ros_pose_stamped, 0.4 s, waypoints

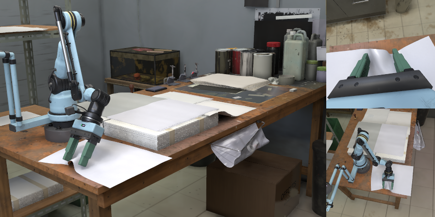R 277 -165 25, 4 -58 -81, -100 -7 0, 62. Camera 1278 -886 512, -64 73 -26, 76 65 -2
pose: {position: {x: 0.2767, y: -0.1654, z: 0.0250}, orientation: {x: 0.695, y: -0.650, z: 0.225, w: 0.208}}
gripper: {position: 0.0620}

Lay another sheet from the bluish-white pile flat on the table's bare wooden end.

pose: {position: {x: 0.2825, y: -0.1309, z: 0.1005}, orientation: {x: 0.738, y: -0.557, z: 0.310, w: 0.223}}
gripper: {position: 0.0802}
